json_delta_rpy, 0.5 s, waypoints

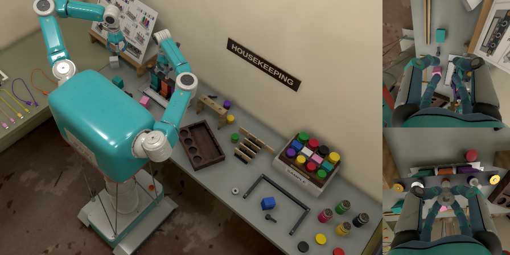R 485 89 211, 7 -2 -100, -77 -64 -4, 26, tips 0 -20 123, 19 0 123, 0 19 123, -20 0 122. L 370 320 270, -1 -1 -100, 60 80 -1, 35, tips 0 24 123, 24 0 123, 0 -24 123, -24 0 123. Base. Camera -421 -791 1545, 44 34 -83, 65 -76 4

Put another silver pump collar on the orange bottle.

{"right": {"position": {"x": -0.1, "y": -0.1, "z": -13.7}, "grip": 0.09, "thumb": {"thumb_x": 0.0, "thumb_y": 13.2, "thumb_z": -6.3}, "index": {"index_x": -18.3, "index_y": -1.0, "index_z": -9.3}, "middle": {"middle_x": 0.0, "middle_y": -18.9, "middle_z": -9.0}, "ring": {"ring_x": 18.3, "ring_y": -1.0, "ring_z": -9.3}}, "left": {"position": {"x": -0.3, "y": -0.1, "z": 0.1}, "thumb": {"thumb_x": 0.0, "thumb_y": 0.1, "thumb_z": 0.0}, "index": {"index_x": 0.1, "index_y": 0.0, "index_z": 0.0}, "middle": {"middle_x": 0.0, "middle_y": -0.1, "middle_z": 0.0}, "ring": {"ring_x": -0.1, "ring_y": 0.0, "ring_z": 0.0}}, "base": {"forward": 0.1, "left": 0.0, "turn_left": 0.0}}
